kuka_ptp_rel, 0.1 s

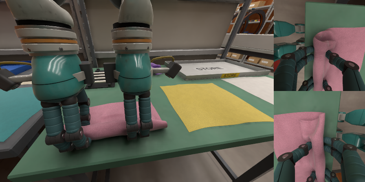R joints 96 39 -90 110 95 -73 -95, 340 -30 28, -13 0 -99, -99 -5 13, 24, tips 0 -24 146, 12 17 147, -12 17 147. L joints 90 47 -86 115 -87 76 89, 336 77 29, -13 0 -99, 99 5 -13, 24, tips 0 22 147, 12 -20 147, -12 -19 148. Torso joints 483. Base. Head -9 31. Camera 197 -13 201, 84 -13 -52, -15 -99 0

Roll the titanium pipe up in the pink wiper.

R: PTP_REL {A1 -0.50, A2 -0.63, A3 0.59, A4 -2.72, A5 2.76, A6 -1.41, A7 -2.73}
R: GRIP(9.0)
L: PTP_REL {A1 -0.58, A2 -0.12, A3 0.67, A4 -2.42, A5 2.91, A6 0.85, A7 -2.91}
L: GRIP(9.2)
